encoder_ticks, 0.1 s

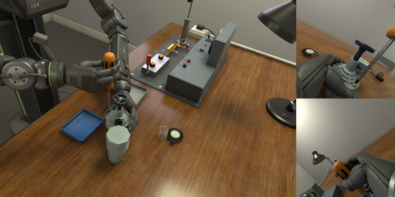R joints 65 73 -79 108 51 9 112, 568 -206 250, 24 97 -9, 97 -23 5, 23, tips 13 21 105, 20 57 105, 6 57 105, -8 33 56, -18 33 50. L joints 50 -3 -70 58 -1 -12 126, 601 -223 70, 8 -95 -31, -100 -8 0, 71, tips 12 1 104, 18 -85 105, 3 -78 106, -11 -77 103, -23 -77 90. Torso joints 638. Camera 840 -581 566, -29 69 -67, 87 49 12
2783,2873,1153,3272,2629,2145,3318,23,13,21,105,20,57,105,6,57,105,-8,33,56,-18,33,50,2615,2014,1248,2703,2040,1911,3486,71,12,1,104,18,-85,105,3,-78,106,-11,-77,103,-23,-77,90,638

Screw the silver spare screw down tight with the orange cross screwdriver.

3013,2861,889,3209,2435,2269,3552,22,13,22,105,20,57,105,6,57,105,-8,33,56,-18,33,50,2616,2014,1246,2702,2042,1911,3487,56,10,-19,106,16,-78,107,3,-65,104,-10,-76,103,-23,-77,90,638
